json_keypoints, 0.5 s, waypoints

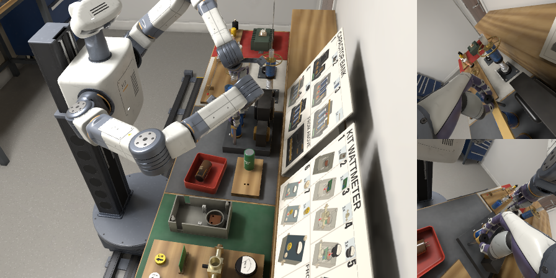R 524 -83 143, 1 -1 -100, -39 92 -1, 16, tips 14 31 124, 24 62 125, 6 62 125, -10 40 62, -21 40 56. L 523 120 143, 0 0 -100, -10 -99 0, 16, tips 16 -31 124, 24 -62 126, 6 -63 125, -9 -40 62, -20 -39 56. Base. Camera 673 -1024 986, -18 70 -69, 98 19 -7
{"right": {"points": [523.2, -81.8, 262.9, 531.0, -100.1, 143.2, 516.9, -66.7, 142.6], "thumb": [14.1, 30.8, 123.7], "index": [24.0, 62.2, 125.4], "middle": [5.6, 62.0, 124.6], "ring": [-9.9, 40.1, 61.5], "little": [-20.9, 39.8, 55.7]}, "left": {"points": [523.5, 120.4, 263.1, 521.3, 101.9, 143.2, 525.0, 137.8, 143.0], "thumb": [15.8, -31.3, 124.3], "index": [24.3, -62.2, 125.9], "middle": [5.7, -62.7, 125.0], "ring": [-9.5, -39.9, 61.9], "little": [-20.4, -39.2, 55.7]}, "base": [0.0, 0.0, 0.000]}

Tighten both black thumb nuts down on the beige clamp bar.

{"right": {"points": [524.1, -81.6, 262.6, 518.0, -90.8, 142.7, 530.3, -73.8, 142.6], "thumb": [17.1, 45.8, 118.7], "index": [22.0, 52.2, 122.4], "middle": [5.6, 55.7, 122.5], "ring": [-9.8, 40.9, 57.2], "little": [-21.2, 40.6, 52.7]}, "left": {"points": [524.2, 119.7, 263.2, 514.6, 114.4, 143.2, 533.2, 124.0, 143.1], "thumb": [16.8, -48.3, 119.3], "index": [22.3, -51.2, 122.9], "middle": [5.7, -55.7, 122.0], "ring": [-9.4, -40.8, 57.4], "little": [-20.7, -40.2, 52.2]}}
